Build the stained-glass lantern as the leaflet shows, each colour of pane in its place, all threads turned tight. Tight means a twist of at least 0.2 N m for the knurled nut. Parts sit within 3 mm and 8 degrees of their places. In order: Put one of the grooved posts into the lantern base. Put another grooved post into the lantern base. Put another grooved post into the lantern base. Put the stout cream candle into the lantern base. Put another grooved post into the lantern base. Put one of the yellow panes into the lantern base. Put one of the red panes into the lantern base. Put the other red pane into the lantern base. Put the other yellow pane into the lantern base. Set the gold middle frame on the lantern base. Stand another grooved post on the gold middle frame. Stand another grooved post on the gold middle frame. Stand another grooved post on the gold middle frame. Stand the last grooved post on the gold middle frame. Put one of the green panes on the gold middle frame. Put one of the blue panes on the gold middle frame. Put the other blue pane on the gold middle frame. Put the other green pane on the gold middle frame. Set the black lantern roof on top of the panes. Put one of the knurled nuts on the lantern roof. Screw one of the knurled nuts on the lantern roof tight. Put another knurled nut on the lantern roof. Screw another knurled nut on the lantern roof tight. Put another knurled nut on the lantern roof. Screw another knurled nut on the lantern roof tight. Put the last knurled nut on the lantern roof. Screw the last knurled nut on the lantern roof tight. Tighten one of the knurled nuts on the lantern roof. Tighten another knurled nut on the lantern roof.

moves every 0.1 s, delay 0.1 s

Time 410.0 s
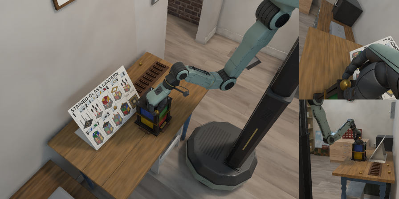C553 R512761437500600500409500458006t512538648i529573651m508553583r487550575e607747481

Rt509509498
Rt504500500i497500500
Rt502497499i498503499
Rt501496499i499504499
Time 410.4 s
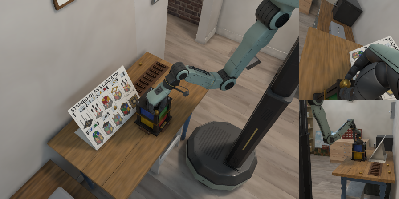C553 R512761437500600500409500458010t520535649i521575651m508553584r487550575e607747481

Rt498497499i503503499
Rt490500500i509500500
Rt484505500i514495500
Rt484508500i514492500
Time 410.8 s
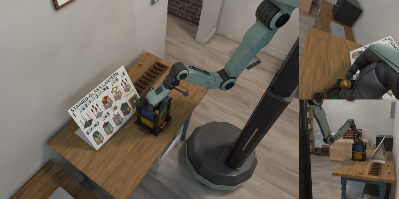C553 R512761437500600500409500458015t517532648i525578650m508554584r487550575e607747481

Rt492509500i508492500
Rt500509500i500492499
Rt506509499i495491498
Rt507508499i494491498
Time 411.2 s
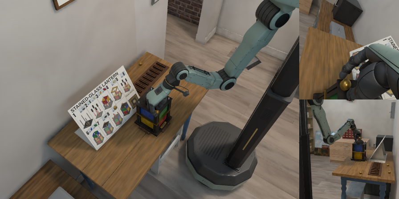C553 R512761437500600500409500458000t503542648i538569650m508554584r487550575e607747481

Rt508504500i496494498
Ri496495498
Rt509503500i495495498
Rt511503499i494495498
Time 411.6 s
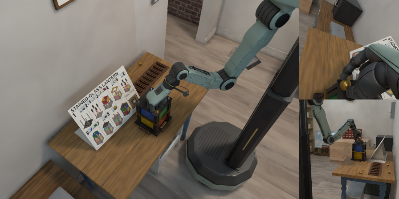C553 R512761437500600500409500458000t506542648i535568650m508554584r487550575e607747481

Rt512504498i493495497
Rt513505498i493494497
Rt512507498i493493497
Rt510508498
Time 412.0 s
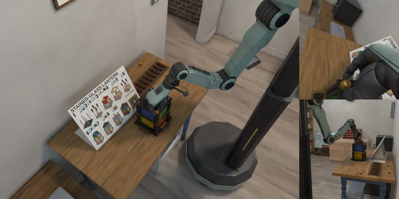C553 R512761437500600500409500458007t513537648i527573651m508554584r487550575e607747481

Ri498491498
Rt503498500i498501500
Rt502495500i499504500
Rt500496499
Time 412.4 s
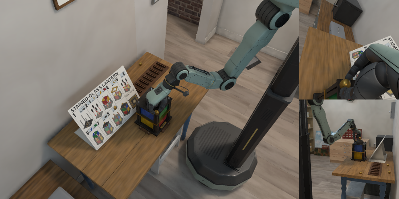C553 R512761437500600500409500458010t520535649i521575651m508554584r487550575e607747481

Rt493498499i506502499
Rt486503500i513498500
Rt484507500i516493500
Rt488509500i511491500
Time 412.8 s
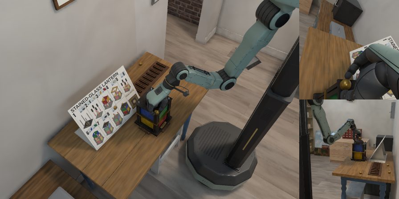C553 R512761437500600500409500458015t513532648i528578650m508554584r487550575e607747481

Rt497509500i503491499
Rt504509499i496491498
Rt508509499i494491498
Rt508505500i495494499
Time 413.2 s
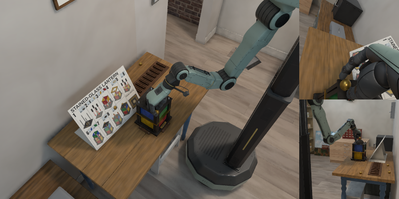C553 R512761437500600500409500458000t504543648i537567650m508554584r487550575e607747481

Rt508504500
Rt508504499i495495497
Rt510504499i494495497
Rt511504498i493495497
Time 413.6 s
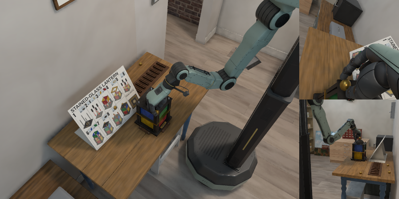C553 R512761437500600500409500458001t507541648i534569651m508554584r487550575e607747481

Rt512505498i493494497
Rt512506498i493493497
Rt511508498i495492497
hold
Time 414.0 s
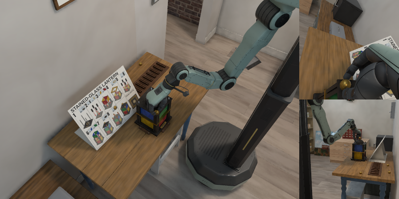C553 R512762437500600500409500458008t515536649i525574651m508554584r487550575e607747481

Rt504499500i498501500
Rt502496500i498503500
Rt501496500i499504500
Rt496497500i504502500
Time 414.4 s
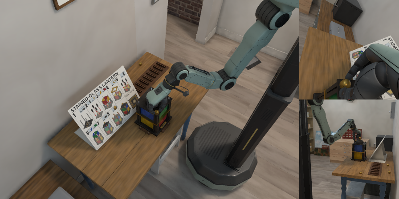C553 R512761437500600500409500458012t521534649i521576651m508554584r487550575e607747481

Rt489501500i511499500
Rt484506500i515495500
Rt485509500i513492500
Rt493509499i506492499
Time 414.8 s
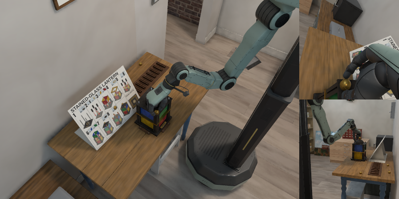C553 R512761437500600500409500458012t510533649i532576651m508554584r487550575e607747481

Rt502509499i499491499
Rt507509499i494491498
Rt508505500
Rt508504500
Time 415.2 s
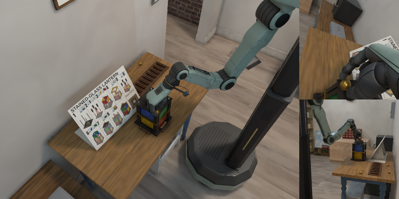C553 R512761437500600500409500458000t505543648i536567650m508554584r487550575e607747481

Ri496495498
Rt509504499i494495498
Rt510504498i493495497
Rt512504498i493495497
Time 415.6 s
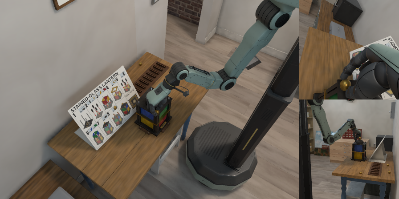C553 R512761437500600500409500458002t507541649i533570651m508554584r487550575e607747481

Rt512506498i493494497
Rt512507498i494492497
Rt509508498
Rt505500500i498500500
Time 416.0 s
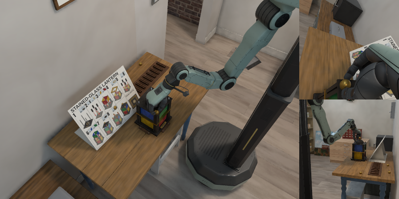C553 R512762437500600500409500458009t517536649i523574651m508554584r487550575e607747481

Rt503498500i499502500
Rt502496500i499504500
Rt499496499i501503499
Rt491499500i507501500
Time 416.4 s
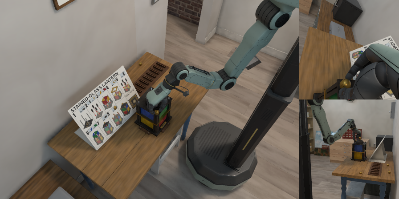C553 R512761437500600500409500458013t521533649i521577651m508554584r487550575e607747481

Rt485504500i514496500
Rt484508500i515492500
Rt490509499i509492499
Rt498509499i501492499
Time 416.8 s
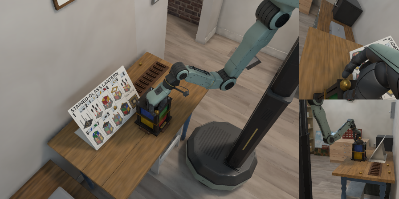C553 R512761437500600500409500458010t507535649i535574651m508554584r487550575e607747481

Rt505509499i496491498
Rt507509499i494491498
Rt508505500i496494498
Rt508504500i496495498
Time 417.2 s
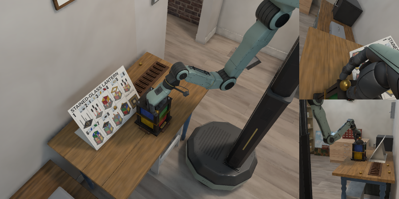C553 R512761437500600500409500458000t505543648i536567650m508554584r487550575e607747481

Rt509503500i495495498
Rt510503499i493495498
Rt511504498i493495497
Rt512505498i493494497
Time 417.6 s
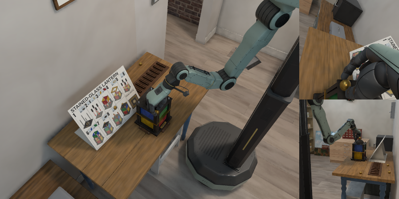C553 R512761437500600500409500458003t508540648i532571651m508554584r487550575e607747481

Rt512507498i493493497
Rt511508498
Ri498491498
Rt504499499i499501500
